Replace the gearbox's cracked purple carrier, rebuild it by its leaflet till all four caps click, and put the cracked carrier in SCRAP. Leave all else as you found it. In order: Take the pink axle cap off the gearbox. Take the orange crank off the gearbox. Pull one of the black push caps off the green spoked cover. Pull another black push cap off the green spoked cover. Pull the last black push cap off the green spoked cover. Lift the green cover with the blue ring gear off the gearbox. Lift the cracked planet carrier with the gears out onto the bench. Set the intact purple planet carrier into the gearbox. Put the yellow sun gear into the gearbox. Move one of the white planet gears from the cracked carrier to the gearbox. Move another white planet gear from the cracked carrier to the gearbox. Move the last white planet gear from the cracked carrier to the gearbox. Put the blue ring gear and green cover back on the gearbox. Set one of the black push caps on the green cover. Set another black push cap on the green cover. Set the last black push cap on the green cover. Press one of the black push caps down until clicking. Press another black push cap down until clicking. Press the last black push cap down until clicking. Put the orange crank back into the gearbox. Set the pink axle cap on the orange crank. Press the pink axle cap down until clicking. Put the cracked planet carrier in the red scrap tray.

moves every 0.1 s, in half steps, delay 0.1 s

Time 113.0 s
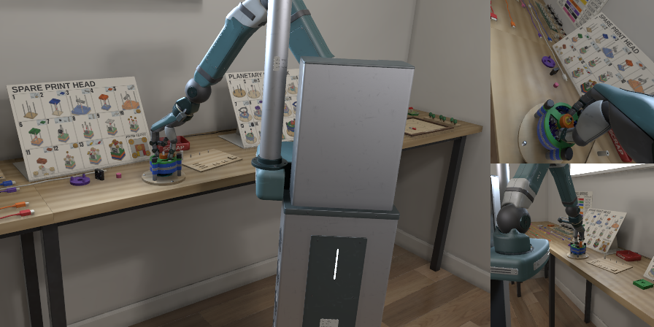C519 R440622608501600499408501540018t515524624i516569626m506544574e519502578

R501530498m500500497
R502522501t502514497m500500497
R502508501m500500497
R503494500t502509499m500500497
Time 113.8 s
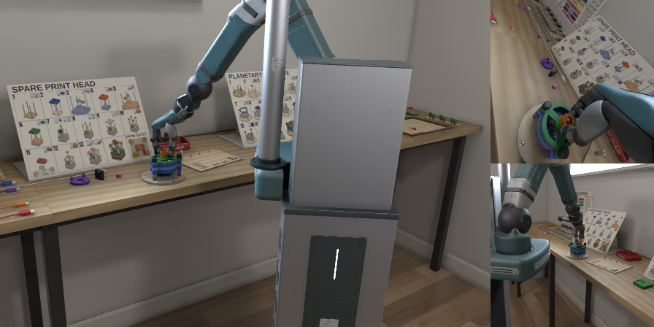C519 R442618609500600500409500541009t516531623i516564624m507544566e525498577

R581502526500514500500t500510497i502487496m500501497
R586520530500516500500
R582536529500516500500t501513496i502486496
R565560524500512500500
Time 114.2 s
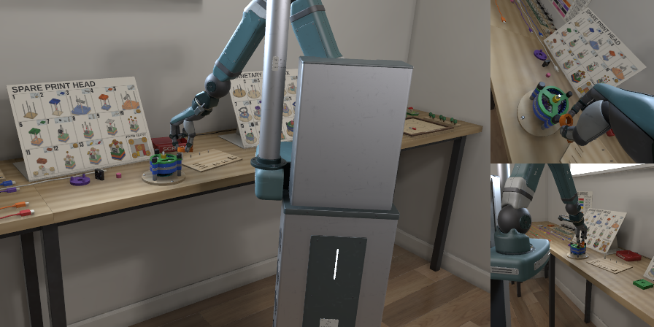C519 R459619614500600500413500550009t515529623i516562624m507545563e531496577

R546582519501508498500
R528590512501506498500
R517582508
R509560505500502500500
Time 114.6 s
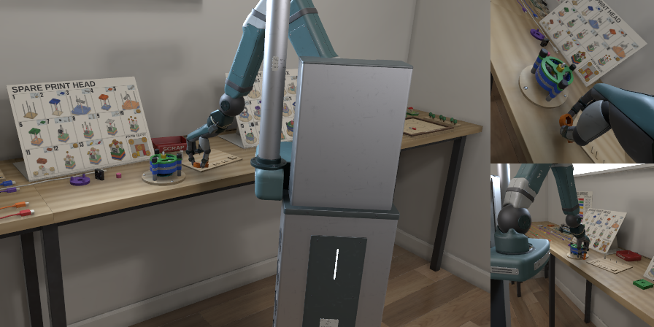C519 R467636617500600500416500555009t515530623i516562625m507545563e521503586

R503536502
R506534499
hold
hold
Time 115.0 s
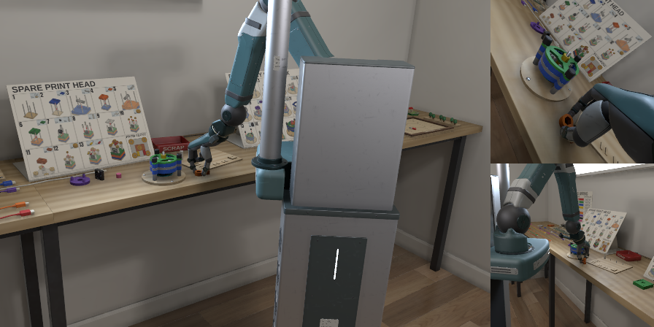C519 R467638617499600500417499556010t515529623i516561624m507545563e520504587

R498502503500500500500
hold
hold
hold
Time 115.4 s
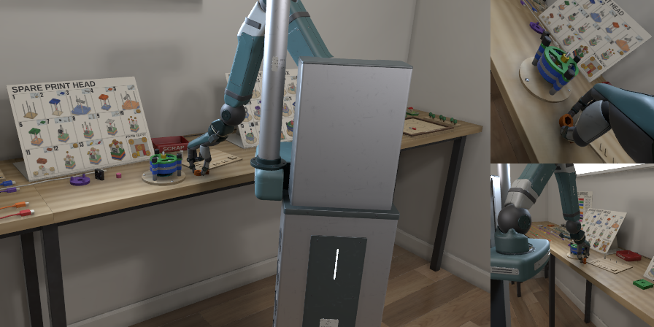C519 R467638618499600500417499556009t514529623i516562625m507545563e520504587

Rt502512497
hold
R500500500
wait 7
Rt501509498i501491497
Rt500503499i500497499
Rt500499500i500501500
Rt500496500i500503500
Ri500504500
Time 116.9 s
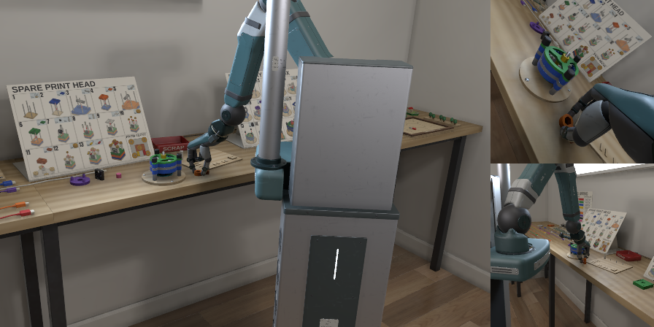C519 R467638618499600500417499556011t514528623i516563625m507545563e520504587

Ri500503500
R500500500
R504506498
R507504498500500497500t500497501i500502501
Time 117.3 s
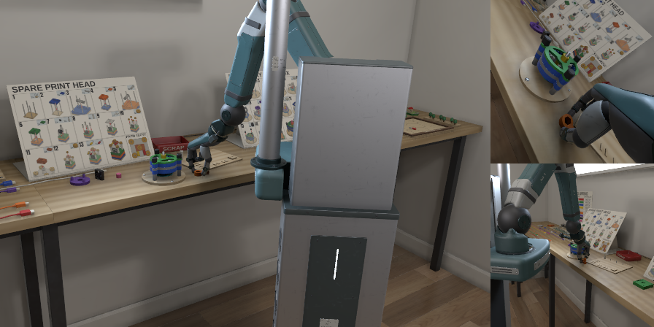C519 R467638618499600500417499556014t514526623i516565624m507545563e520504587

R507478498
R504454498
R503450500t501500500i500502500m500499503
R501464498i499502500m500499507
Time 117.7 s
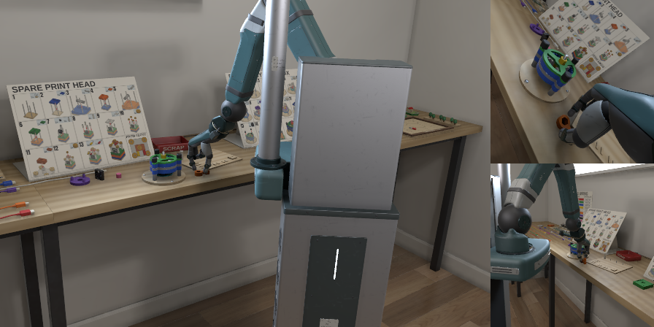C519 R468632617500600500417499556017t514524624i516567625m507545563e526500583

R499484502t501500500i499503500m500498507
Rm500500506
R500498500t500499501m500500505
Rm500500502
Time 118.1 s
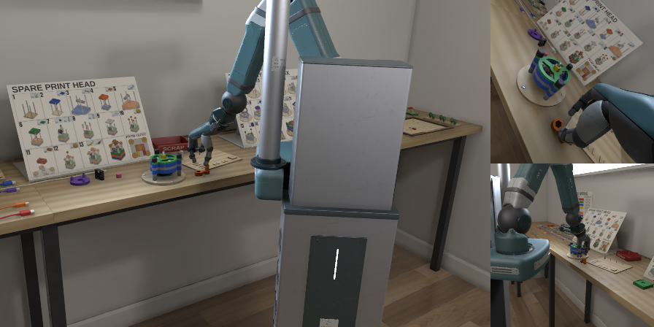C519 R468629617500600500417500556018t515524624i515570625m507543571e528498582

Rm500500501
Rt500496501i499506501
Rt500485502i499518502m500500501
Rt500473500i500528500
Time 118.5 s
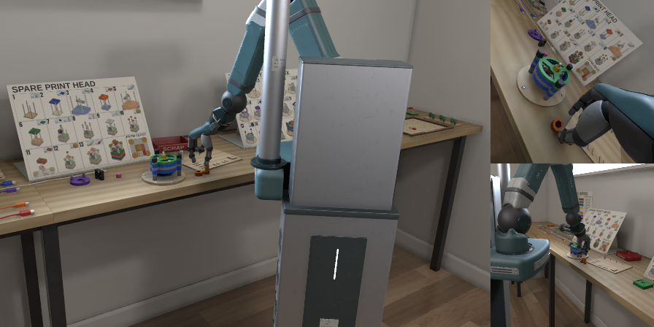C519 R468629617500600500417500556027t515519626i515577627m507543573e528498582

Rt501470498i501528497m500501502
Rt500478497
Ri500509498
Rt500496499
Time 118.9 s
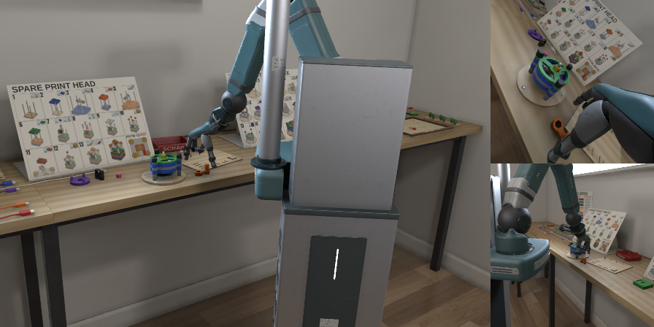C519 R468629617500600500417500556070t515489623i515605624m507544574e528498582

Ri500501500
R500498500t500506501i500494502
R500492500t500511501i500488501
R500484500t500512501
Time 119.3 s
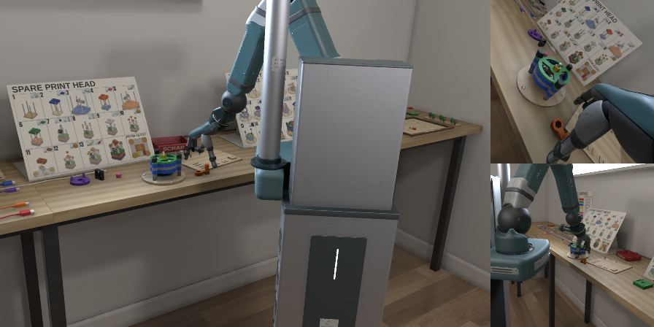C519 R468629617500600500417500556063t515494624i515599626m507544574e528498582

R500470500t500511498i500489497
R500458500t500511492i500490489
R494450501500498500500t500513485i501487483
R484454500t500511484i501489485
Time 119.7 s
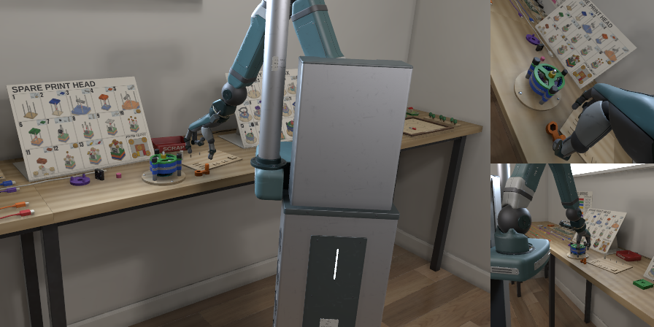C519 R467621617500600500417500555039t516510618i516582616m507544574e534495578

R469468501500496500500t501511489i501490492
R453484501500494500500t501512495i501490498
R438494501500492500500i500495500
R428500501500492500500t501503499i501495500
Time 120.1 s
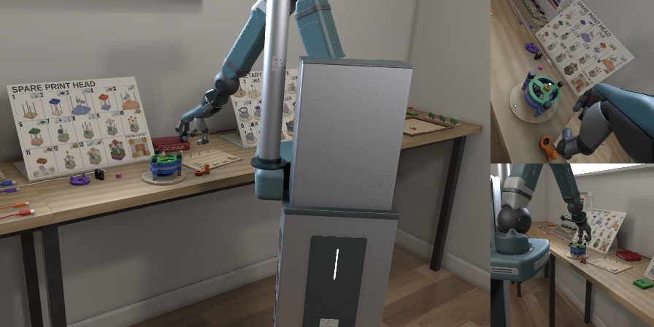C519 R458616618500600500414500552019t517523607i517570608m507544574e533495577

R423500500500492500500
R423500500500492500500t500499500
R428500501500492500500t500501500i500499500
R436504500500494500500t500503500
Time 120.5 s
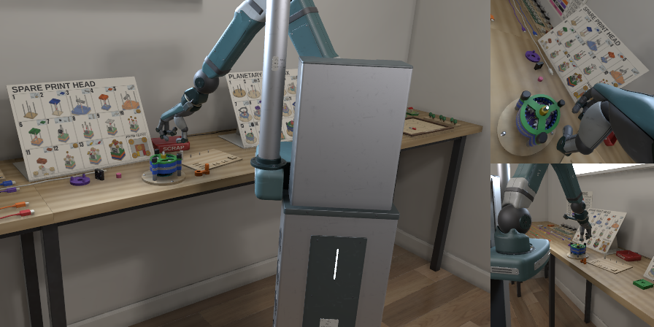C519 R442616618501600500411501546018t517524607i517568608m507544574e523500580

R449516500500496503500t500501499i500497499m500500499
R463528499500496503500t500501500i500499500m499500500
R480538499t500501500i500501500
R493540499
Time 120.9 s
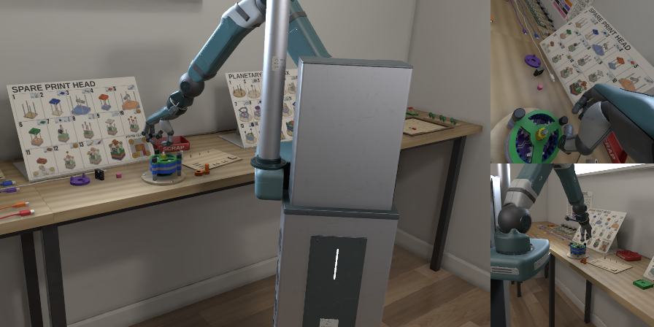C519 R434621618500600500410500544015t517525606i517567608m506544574e516505582

R500532500i500501500
R500520500
R500508500500500500500
R500502500
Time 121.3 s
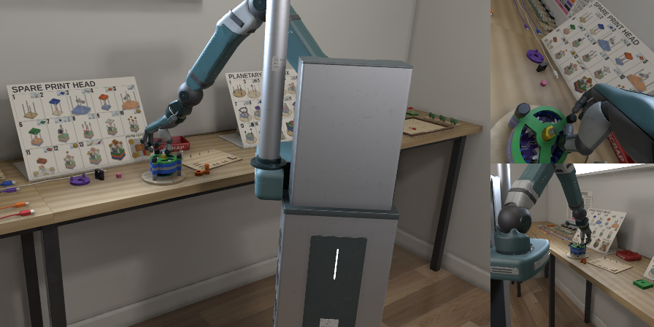C519 R434626618500600500410500544015t517526606i517568608m506544574e513507584

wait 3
Rt500505500i500495500
hold
Ri500495500
Rt501502500i501495500
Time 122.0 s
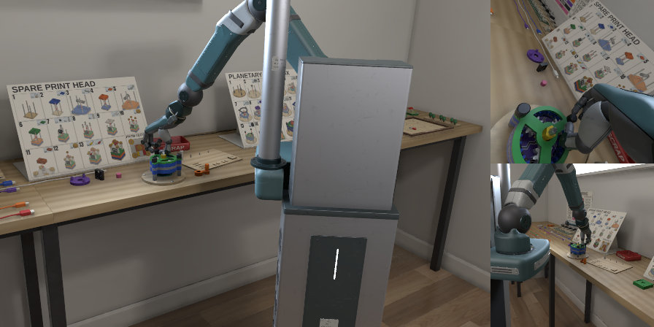C519 R434626618500600500410500544009t517530606i518564608m506544574e513507584

Ri501495500
Rt501501500i501495500
Rt500503500i500495500
Rt500499499i500499499
R501500498t501510495i502490494m501500498
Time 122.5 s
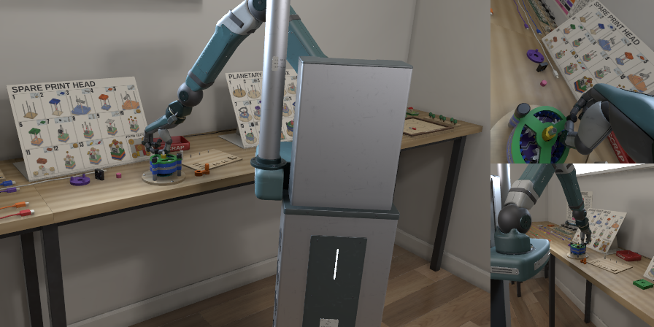C519 R434626618500600500410500544005t518532607i518559609m506544574e513507584

Rt502520488i504481486m501500497
Rt503525484i505477482
Rt503524485m500500497
Rt503521488i504479486m500500497
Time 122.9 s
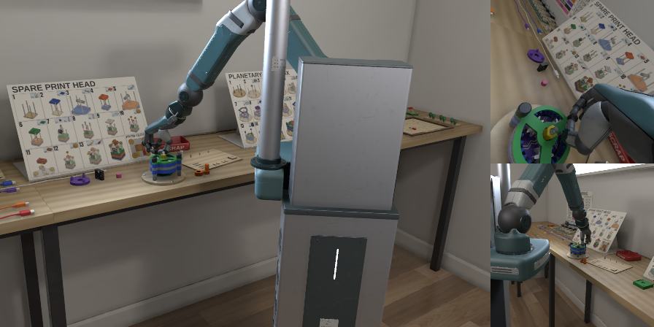C519 R434627618500600500410500544002t517534605i519558607m507544571e513507583

Rt503519489i504480487m500500497
Rt503522486i504478485m500500497
Rt504524484i506476482m500500497
Rt503520487i505479485m500500497
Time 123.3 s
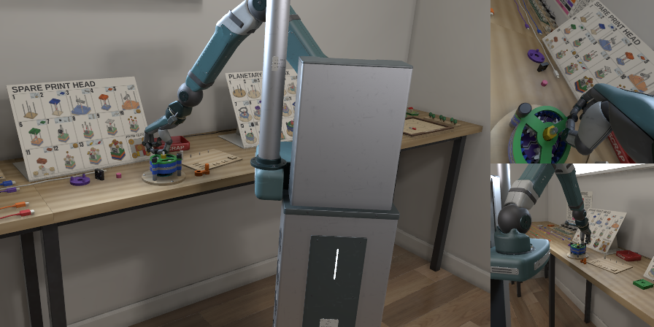C519 R434627618500600500410500544001t518535606i519557607m507544567e513507583

Rt503519488i504481487m500500497
Rt503522486i505479485m500500497
Rt503524483i505477482
Rm500501498
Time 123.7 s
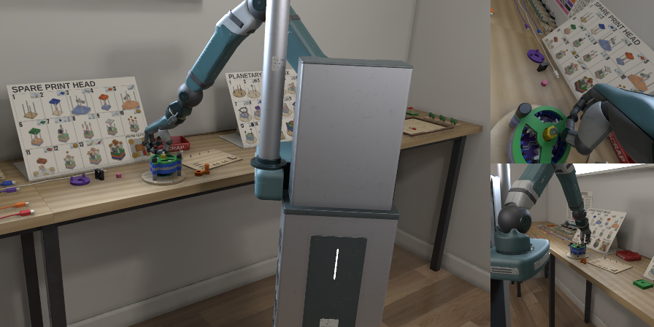C519 R434627618500600500410500544001t518535606i519557607m507544563e513507583

hold
Rt503524484
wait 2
R500494500
R500490500
R500484500
R500480500
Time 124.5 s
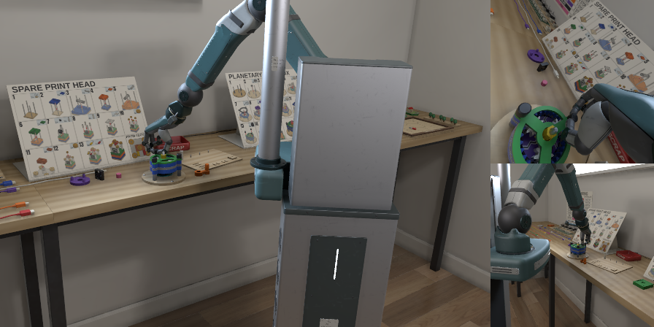C519 R434625618500600500410500544001t518535606i519557607m507545563e514506583

R500484500
R500488500t502520487i504479485
R500488500t502516491i503482488m500501498
R501490498t502512493i503485491
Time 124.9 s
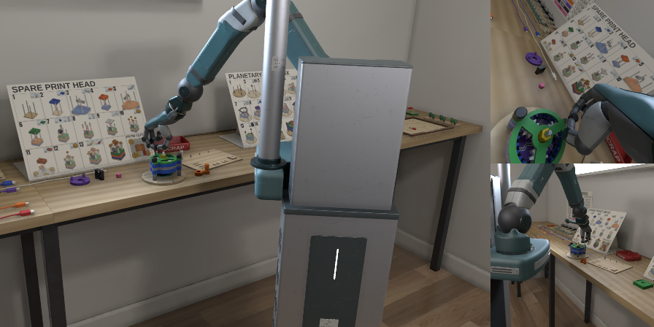C519 R434622618500600500410500544001t518535605i519558608m507545562e515505582

R500494500t502509495i502488493
Rm500500501
hold
hold
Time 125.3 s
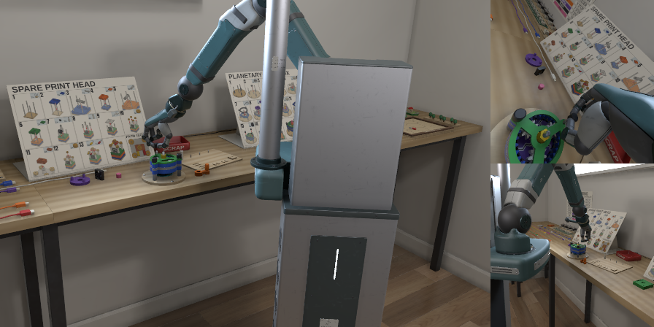C519 R434621618500600500410500544002t519535605i519558608m507546562e516505582

R500488500t500507497i502490494
R502474504t499504499i501492496
R507468521500504500500t499503499i501494496
R512476540500508500500t499502499i500495497
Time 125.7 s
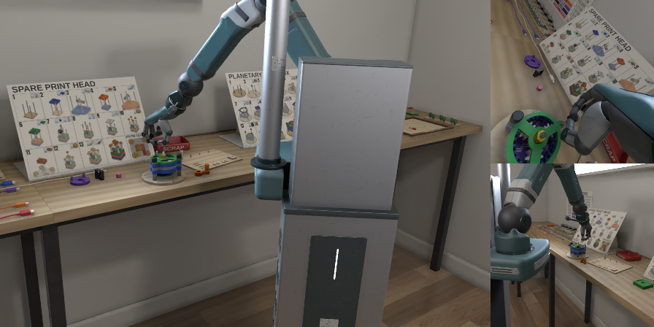C519 R434617620500600500411500545003t518534606i519558608m507546562e518503582

R515506555500512500500t499502499i500496497m500499501
R518540561500512500500t499501500i500496498
R514572552500510500500m500499502
R512588540500508500500t500500499i501496498m500499503
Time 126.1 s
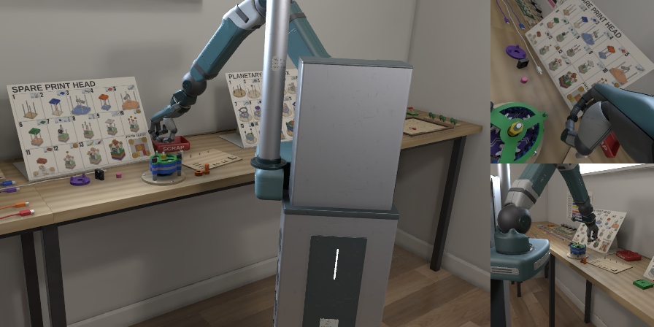C519 R437624631500600500415500552004t518533607i518559608m507545563e515507588

R509588527500506500500t500501499
R506578518
R504558511m500500501
R502538504m500500501
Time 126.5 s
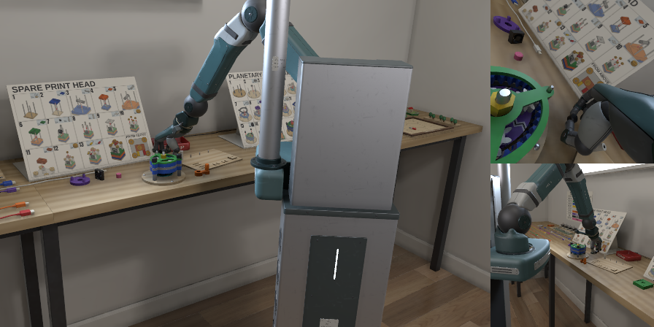C519 R438641635501600500416501554004t518533606i518559608m507544566e508517594

R502518501m500500502
hold
hold
Rt500501500i500498500
Rt500499500i500499500m500500499
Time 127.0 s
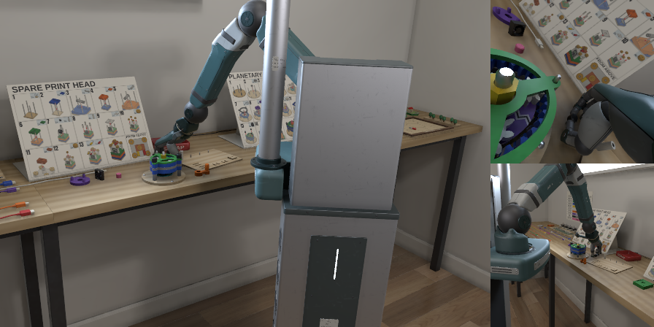C519 R438643635500600500416500554004t518533606i519559608m507544567e507518595

Rt500498500i500502500
Rt500496500i500504500
Rt499493500i499509500m500500502
Rt499492500i498510500m500499505
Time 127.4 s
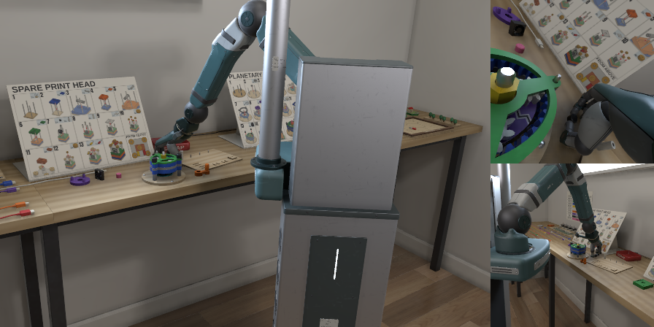C519 R438643635500600500416500554008t518530607i519561607m507544567e507518595

Ri498509500m500500506
Rt500496500i499506500
R500494500t500501500m500500503
R500482500t500503499i500497500
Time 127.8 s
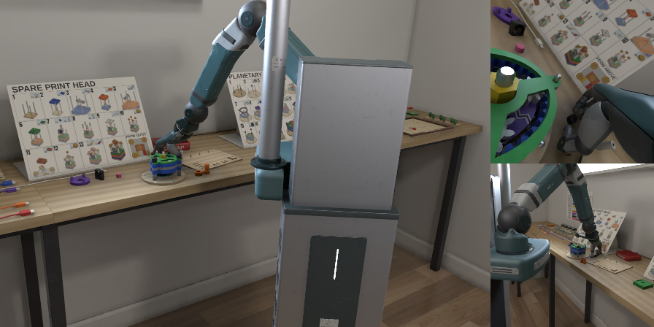C519 R438643635500600500416500554020t517523606i517570607m507544572e507518595

R500460497t500505499i501494499m500500497
R501436493m500500497
R499418482500496500500t500500501i500501500m500500501
R498410468500494500500t500502500i500499500m500500501
